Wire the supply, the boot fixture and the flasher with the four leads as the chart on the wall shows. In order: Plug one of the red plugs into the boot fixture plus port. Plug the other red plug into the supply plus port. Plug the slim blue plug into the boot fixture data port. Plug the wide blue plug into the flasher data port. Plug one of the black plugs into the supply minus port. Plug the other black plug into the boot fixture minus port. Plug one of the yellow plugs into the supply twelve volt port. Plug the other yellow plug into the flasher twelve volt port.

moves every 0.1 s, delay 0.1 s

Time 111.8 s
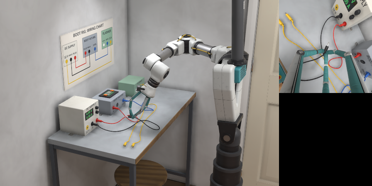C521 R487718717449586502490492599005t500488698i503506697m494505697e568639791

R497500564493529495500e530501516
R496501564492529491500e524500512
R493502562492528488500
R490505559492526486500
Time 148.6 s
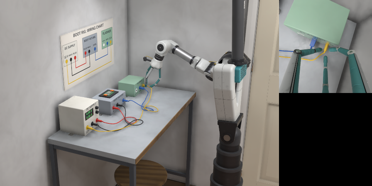C521 R511722850467593516556506583029t500479699i517511699m482510700e610683797

R531473474502501500500e533500502
R532467466503501500500t500496501i504502501m497502500
R526465459503500500500
R519465455504500500500t500497500i503501500
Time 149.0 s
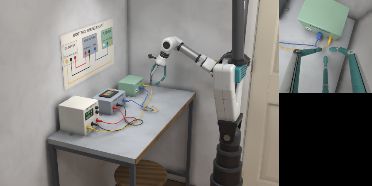C521 R520714842467593519557504582033t500477700i519512700m480511700e619683797

R511468456504500500500t500496500i504502500m496502500
R505472460504501500500
R501481473
R500490485501500500500
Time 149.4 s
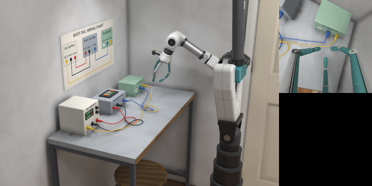C521 R524704828467591524558500582042t500473700i524514700m476514700e625680798

hold
hold
R500498499500500500500
R500498499
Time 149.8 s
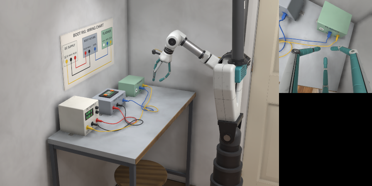C521 R524703826467591524557499582043t500472700i524514700m476514700e625680798

hold
hold
hold
hold
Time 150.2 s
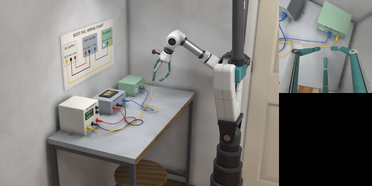C521 R524703827467591524558499582043t500472700i524514700m476514700e625680798

hold
hold
hold
hold
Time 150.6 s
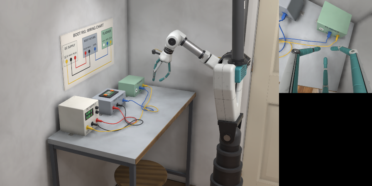C521 R524703827467591524558499582043t500472700i524514700m476514700e625680798

done
